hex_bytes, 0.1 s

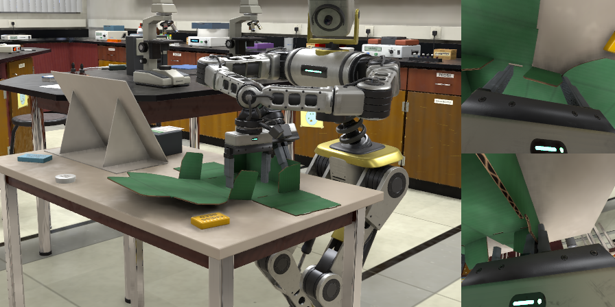R 156 405 1635, 29 86 -41, 82 0 58, 3. L 44 399 1493, -2 100 -1, -82 -2 -56, 95. Base. Camera 454, 0 22 98, 100 -1 0

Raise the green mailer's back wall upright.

800800800800800800FF08057A97A17EC8097FB332800800800
